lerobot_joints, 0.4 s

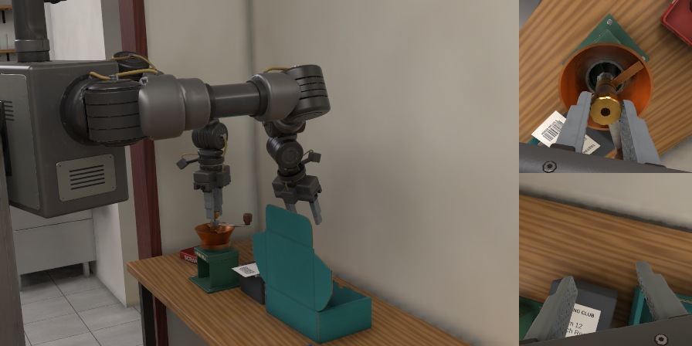R joints 92 18 -111 82 -54 -15 -39, 668 -134 199, 41 9 -91, 20 -98 0, 60. L joints 97 8 -115 83 -66 9 93, 557 97 196, 0 0 -100, 95 30 0, 29. Torso joints 893. Base. Camera -558 -1293 664, 67 72 -20, 73 -68 -4
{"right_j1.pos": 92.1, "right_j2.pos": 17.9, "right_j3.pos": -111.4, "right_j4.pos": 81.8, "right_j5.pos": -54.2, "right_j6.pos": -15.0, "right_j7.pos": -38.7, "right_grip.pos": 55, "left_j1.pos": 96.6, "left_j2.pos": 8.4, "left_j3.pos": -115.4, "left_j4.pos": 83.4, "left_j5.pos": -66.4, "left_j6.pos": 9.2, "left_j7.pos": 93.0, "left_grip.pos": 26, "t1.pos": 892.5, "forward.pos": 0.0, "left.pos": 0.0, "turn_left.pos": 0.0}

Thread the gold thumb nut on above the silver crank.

{"right_j1.pos": 92.0, "right_j2.pos": 17.9, "right_j3.pos": -111.4, "right_j4.pos": 81.8, "right_j5.pos": -54.2, "right_j6.pos": -15.0, "right_j7.pos": -38.8, "right_grip.pos": 55, "left_j1.pos": 97.1, "left_j2.pos": 7.9, "left_j3.pos": -117.3, "left_j4.pos": 83.3, "left_j5.pos": -64.7, "left_j6.pos": 10.0, "left_j7.pos": 82.0, "left_grip.pos": 1, "t1.pos": 892.5, "forward.pos": 0.0, "left.pos": 0.0, "turn_left.pos": 0.0}
